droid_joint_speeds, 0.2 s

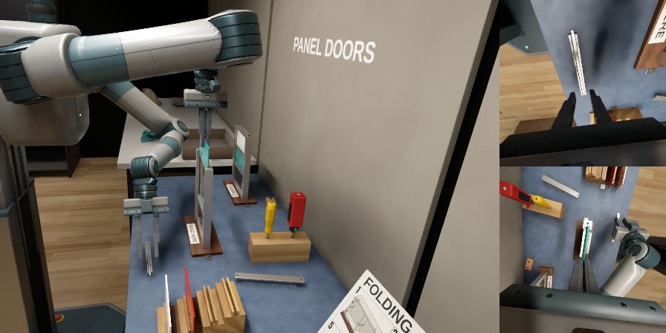R joints 104 17 -101 116 -81 78 6, 476 -2 346, 0 0 -100, -100 -1 0, 3. L joints 50 11 -105 118 -148 64 28, 296 -160 52, 2 -50 -86, 100 5 -1, 34. Torso joints 796. Base. Camera 318 -1051 676, 27 90 -35, 96 -26 8

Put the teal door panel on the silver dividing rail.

[-0.08, -0.01, -0.09, 0.01, -0.12, -0.08, 0.02, 1.00, 0.00, 0.00, 0.00, 0.00, 0.00, 0.00, 0.00, 0.73, -0.001, 0.000, 0.000, 0.00]
